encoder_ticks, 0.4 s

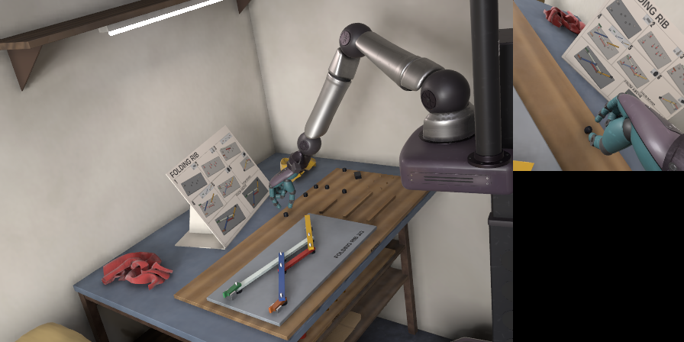R joints 33 72 24 87 -27 -6 -17, 623 -87 813, 0 0 -100, 97 23 0, 12, tips 15 28 124, 15 65 125, 6 43 75, -10 40 66, -22 39 59. Torso joints 797. Base. Camera -252 1378 1661, 50 -77 -38, -86 -47 -18
2427,2870,2320,3034,1740,1980,1851,12,15,28,124,15,65,125,6,43,75,-10,40,66,-22,39,59,797,0,0,2048

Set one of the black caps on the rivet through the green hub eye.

2422,2911,2315,3006,1734,1969,1846,12,15,28,124,15,66,125,6,43,75,-10,40,65,-21,39,59,797,0,0,2048
